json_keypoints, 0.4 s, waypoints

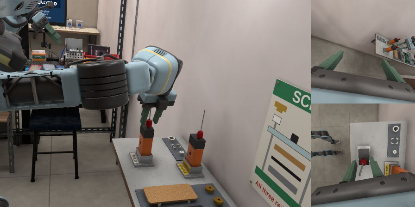R 587 -187 158, -2 30 -95, 100 7 0, 36. L 374 357 315, 66 -38 -65, -18 -92 35, 110. Base. Camera 170 -1001 552, 44 83 -34, 90 -43 12
{"right": {"points": [589.5, -222.7, 272.8, 558.6, -188.9, 158.4, 614.9, -185.2, 158.2]}, "left": {"points": [295.3, 402.9, 393.1, 362.4, 297.6, 337.9, 386.2, 417.0, 292.3]}, "base": [0.0, 0.0, 0.000]}

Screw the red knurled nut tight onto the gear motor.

{"right": {"points": [599.4, -205.1, 277.1, 563.0, -203.0, 159.3, 610.6, -172.6, 158.7]}, "left": {"points": [295.3, 402.9, 393.0, 362.2, 297.6, 337.8, 386.2, 416.9, 292.2]}, "base": [0.0, -0.1, 0.000]}
